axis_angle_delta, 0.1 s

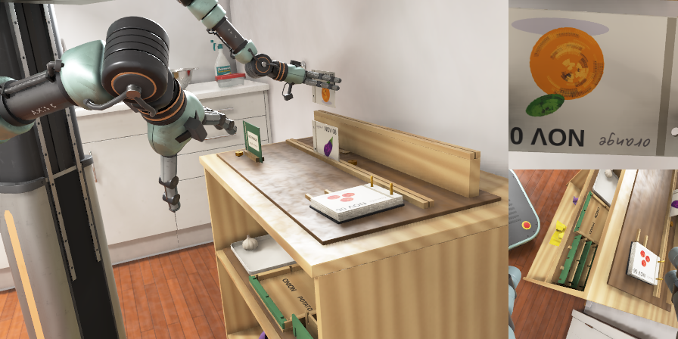R 298 -100 210, -11 71 -70, 35 69 64, 126, tips 0 -75 146, 12 74 147, -12 74 147. L 323 795 217, 74 59 -33, -61 79 2, 126, tips 0 88 138, 12 -88 137, -12 -90 136. Base. Camera 616 -714 390, -34 90 -28, 94 32 -10

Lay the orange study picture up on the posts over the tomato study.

right position: 0.0 0.0 0.0; rotation: 0.97 -0.23 -0.06 0.1
left position: 0.4 -5.2 0.5; rotation: 0.86 0.13 0.49 4.1; thumb: 0.0 -1.2 0.7; index: 0.0 0.7 0.4; middle: 0.0 1.0 0.6
base: 0.0 0.0 0.0
